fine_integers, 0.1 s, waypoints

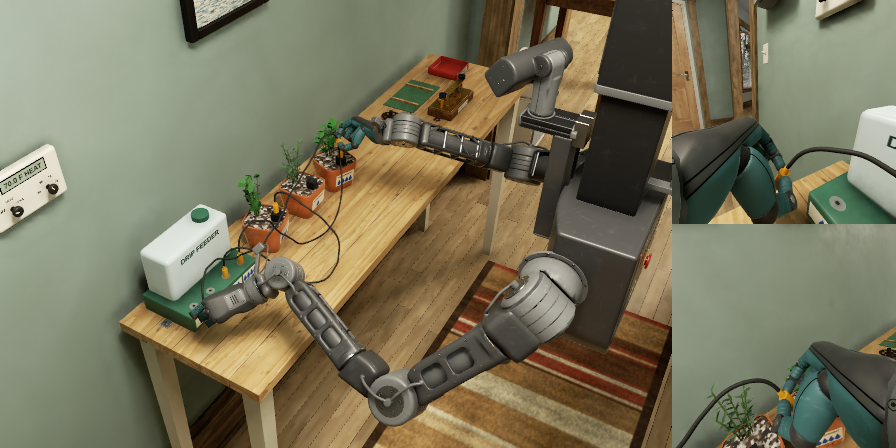R 740 -199 202, 64 44 -63, 65 -74 15, 2, tips 17 35 106, 18 57 108, 6 45 62, -10 44 55. L 719 406 93, 65 4 -76, -21 -95 -23, 3, tips 18 -34 107, 18 -58 108, 7 -46 62, -10 -44 55. Base. Camera -135 1182 1239, 42 -66 -63, -85 -53 -2
73974,-19858,20239,-24827,-10363,-12485,157,1738,3486,10562,1843,5748,10822,607,4539,6218,-1012,4351,5498,71934,40570,9255,-27802,4272,-10244,293,1818,-3368,10680,1839,-5764,10841,668,-4559,6201,-990,-4383,5528,0,0,0

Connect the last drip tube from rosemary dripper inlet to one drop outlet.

75346,-19253,19686,-24379,-9412,-13368,0,1953,4674,10003,2131,4454,10038,609,4536,6226,-1007,4220,5528,73051,40685,9286,-27920,3127,-11203,0,1890,-4686,9899,2133,-4467,10099,670,-4557,6209,-986,-4294,5499,1,54,1
